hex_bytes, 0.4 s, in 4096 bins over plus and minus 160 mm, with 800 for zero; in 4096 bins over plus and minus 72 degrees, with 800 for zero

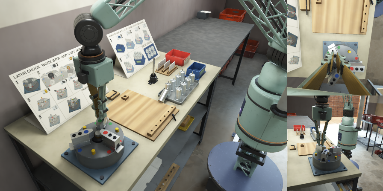R -171 546 640, 0 100 0, 77 0 -64, 10. Base. Camera 701, 0 58 81, 100 -1 0

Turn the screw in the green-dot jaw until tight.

8008007FB800800800DB2800800800
